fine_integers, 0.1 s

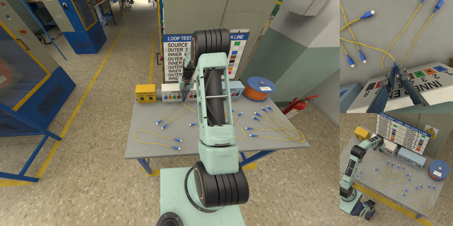R 615 -10 74, 3 0 -100, 0 100 0, 12. Base. Camera -5 131 701, 61 -3 -79, -5 -100 0
61471,-1016,7445,5,31143,66,1176,0,0,0

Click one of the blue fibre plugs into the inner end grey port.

62038,-975,7551,-2,31130,61,0,-8,-9,0
